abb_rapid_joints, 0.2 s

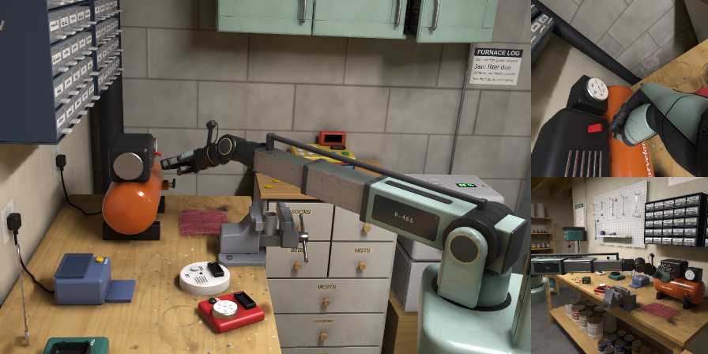R joints 26 92 157 150 20 -31 80, 901 -332 194, 90 38 -24, 25 -87 -43, 0, tips 15 42 123, 24 50 125, 7 50 125, -10 41 60. Torso joints 625. Camera 228 1160 738, 23 -92 -33, -97 -26 5
MoveAbsJ [25.8,91.8,157.0,150.1,20.2,-30.6,80.0], vmax, fine, tool0;
g_MoveTo 0.0;
Set_thumb [15.2,42.4,123.3];
Set_index [24.1,50.3,125.3];
Set_middle [6.5,50.4,125.0];
Set_ring [-10.1,41.5,60.3];
Set_torso [625.2];

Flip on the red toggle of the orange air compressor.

MoveAbsJ [25.0,92.5,161.8,154.9,18.5,-30.9,82.0], vmax, fine, tool0;
g_MoveTo 0.1;
Set_thumb [15.9,44.1,122.9];
Set_index [23.4,49.0,125.3];
Set_middle [6.4,49.1,124.5];
Set_ring [-10.1,41.5,59.6];
